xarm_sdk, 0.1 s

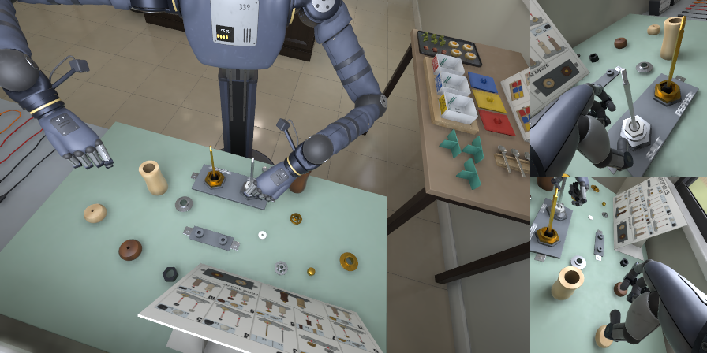R 471 -302 192, 0 0 -100, 64 77 0, 21, tips 17 22 106, 17 72 108, 6 43 74, -10 40 66, -22 39 59. L 454 77 70, -30 -29 -91, -70 71 0, 30, tips 15 -16 107, 16 -77 108, 6 -44 74, -10 -41 64, -22 -40 59. Base. Camera 847 41 711, -55 8 -83, 1 100 9
right.set_servo_cartesian([471.0, -302.0, 192.5, -179.9, 0.0, 140.1])
right.set_gripper_position(183)
right.move_thumb(16.9, 22.0, 106.3)
right.move_index(16.8, 71.9, 108.0)
right.move_middle(6.4, 43.5, 74.3)
right.move_ring(-9.7, 40.0, 66.0)
right.move_little(-21.5, 38.8, 59.3)
left.set_servo_cartesian([454.1, 77.4, 70.5, 179.7, -24.5, -135.1])
left.set_gripper_position(262)
left.move_thumb(15.5, -16.0, 106.9)
left.move_index(15.9, -77.4, 107.8)
left.move_middle(6.1, -43.8, 74.0)
left.move_ring(-9.9, -41.1, 64.3)
left.move_little(-21.6, -39.5, 58.8)
base.move(0.0, 0.0, 0.0)

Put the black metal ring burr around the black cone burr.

right.set_servo_cartesian([470.9, -302.0, 192.5, -179.9, 0.0, 140.1])
right.move_thumb(16.8, 22.1, 106.3)
right.move_middle(6.4, 43.5, 74.4)
right.move_little(-20.6, 38.8, 58.5)
left.set_servo_cartesian([459.2, 82.4, 81.3, 179.6, -24.6, -135.1])
left.set_gripper_position(265)
left.move_thumb(15.7, -15.7, 106.7)
left.move_index(15.9, -77.4, 107.7)
left.move_middle(6.1, -43.8, 74.1)
left.move_ring(-9.9, -41.0, 65.7)
left.move_little(-20.9, -39.0, 59.3)
base.move(0.1, 0.0, 0.0)
